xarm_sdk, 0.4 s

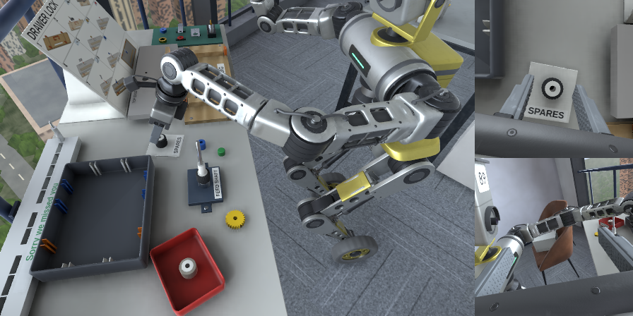R 343 -206 335, -10 99 -7, 99 10 -4, 110. L 656 87 58, 42 -9 -90, -21 -98 0, 52. Base. Camera 520 637 564, -8 -64 -76, -99 14 -1
right.set_servo_cartesian([342.8, -206.4, 334.6, -151.8, -85.4, 67.7])
right.set_gripper_position(850)
left.set_servo_cartesian([655.5, 87.2, 57.8, 179.8, -25.4, -12.3])
left.set_gripper_position(400)
base.move(0.0, 0.0, 0.0)

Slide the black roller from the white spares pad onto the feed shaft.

left.set_servo_cartesian([654.2, 86.8, 37.2, 179.8, -25.4, -12.3])
base.move(-0.2, 0.0, 0.0)
